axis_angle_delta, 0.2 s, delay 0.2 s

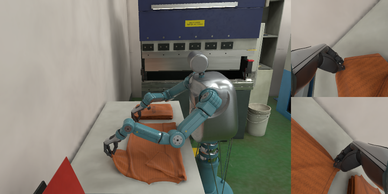R 562 -138 42, 5 0 -100, 100 -2 5, 0, tips 15 35 124, 21 49 125, 4 47 125. L 673 348 72, 5 0 -100, -100 2 -5, 0, tips 14 -37 125, 22 -51 126, 3 -50 125. Base. Camera 423 1410 811, 3 -94 -34, -100 -3 -3

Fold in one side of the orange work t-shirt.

right position: 0.0 0.0 0.2; rotation: -0.17 -0.98 0.10 0.3; thumb: 0.3 3.0 -1.3; index: -0.3 -2.1 -1.1; middle: 0.1 -1.0 -0.6
left position: -0.1 0.0 0.6; rotation: -0.37 -0.93 -0.07 0.3; thumb: 0.5 -3.3 -1.6; index: -0.3 2.0 -1.0; middle: 0.2 1.0 -0.5
base: 0.0 0.0 0.0
